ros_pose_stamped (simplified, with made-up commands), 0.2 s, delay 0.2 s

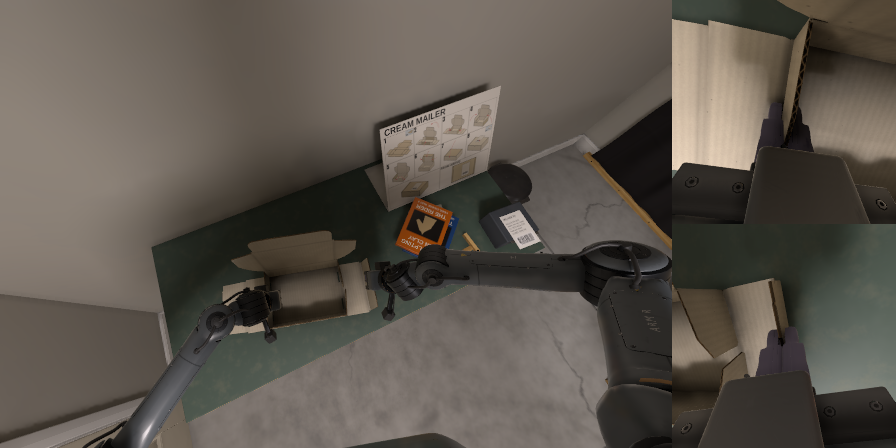R 361 -132 58, 26 24 -94, 2 -97 -24, 5. L 345 179 17, 22 0 -98, 4 -100 1, 7. Base. Head -8 68. Camera 217 -8 884, 37 -5 -93, -14 -99 0
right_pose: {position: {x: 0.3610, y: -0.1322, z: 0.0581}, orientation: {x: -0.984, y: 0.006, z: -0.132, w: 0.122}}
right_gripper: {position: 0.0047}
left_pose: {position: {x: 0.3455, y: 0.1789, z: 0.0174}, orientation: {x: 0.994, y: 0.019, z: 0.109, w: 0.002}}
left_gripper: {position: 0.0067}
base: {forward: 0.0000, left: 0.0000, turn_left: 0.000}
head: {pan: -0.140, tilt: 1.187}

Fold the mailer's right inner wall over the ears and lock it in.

right_pose: {position: {x: 0.3603, y: -0.1326, z: 0.0597}, orientation: {x: -0.984, y: 0.005, z: -0.131, w: 0.121}}
right_gripper: {position: 0.0000}
left_pose: {position: {x: 0.3435, y: 0.1793, z: 0.0062}, orientation: {x: 0.994, y: 0.019, z: 0.104, w: 0.004}}
left_gripper: {position: 0.0004}
